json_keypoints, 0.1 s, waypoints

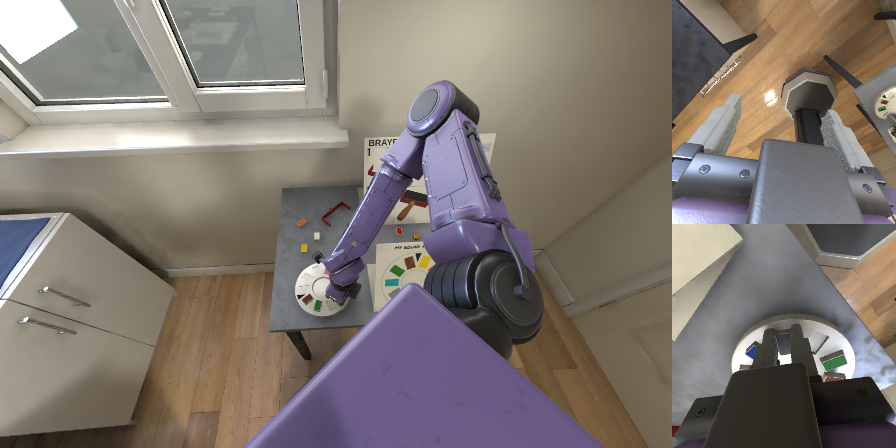R 281 -231 31, 0 0 -100, -29 96 0, 18. L 468 310 437, 0 0 -100, 0 -100 0, 94. Base. Head -42 54. Camera 105 -49 736, 44 -39 -81, -67 -74 0
{"right": {"points": [280.7, -230.9, 151.0, 286.3, -249.4, 31.1, 275.3, -212.8, 31.0]}, "left": {"points": [467.9, 310.3, 556.9, 467.9, 253.3, 436.9, 468.0, 367.3, 436.9]}, "base": [0.0, 0.0, 0.000], "head": [-0.731, 0.942]}

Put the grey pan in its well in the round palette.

{"right": {"points": [280.4, -231.2, 151.0, 288.3, -256.1, 31.0, 273.2, -206.1, 31.0]}, "left": {"points": [467.9, 310.6, 556.0, 467.9, 253.7, 436.0, 467.9, 367.7, 436.0]}, "base": [0.2, 0.0, 0.001], "head": [-0.730, 0.942]}
